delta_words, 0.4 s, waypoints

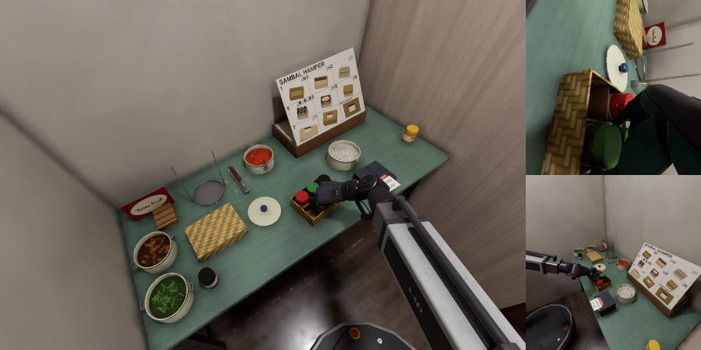R 152 774 497, 0 85 53, -100 1 -2, 34, tips 15 10 122, 15 83 123, 7 36 85, -9 31 77, -18 32 69. Base. Camera 847, -8 77 63, 99 11 0

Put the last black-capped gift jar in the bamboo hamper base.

R left 1 up 16 near 1 tipaway 0 open 1t500499500i500502500m500500501r500500500l500500502 B500500500
